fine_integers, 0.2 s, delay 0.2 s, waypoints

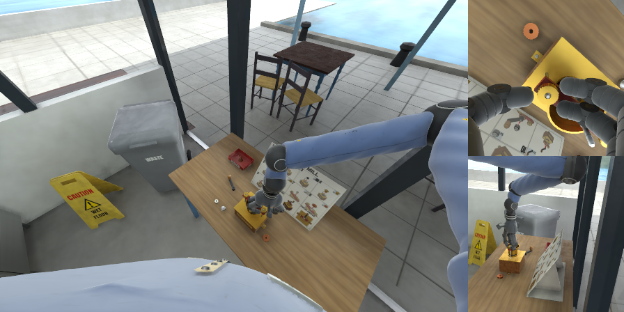R 466 -27 170, 0 1 -100, -12 99 1, 27, tips 0 -26 158, 15 25 160, -15 24 160. Camera 131 17 946, 61 19 -77, 29 -96 0
46551,-2672,16963,1856,-31340,-132,2743,0,-2566,15822,1517,2468,15992,-1517,2386,16034

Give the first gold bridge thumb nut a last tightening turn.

46684,-2428,22278,3480,-31212,-180,2667,0,-2592,15873,1517,2313,15996,-1517,2393,16061
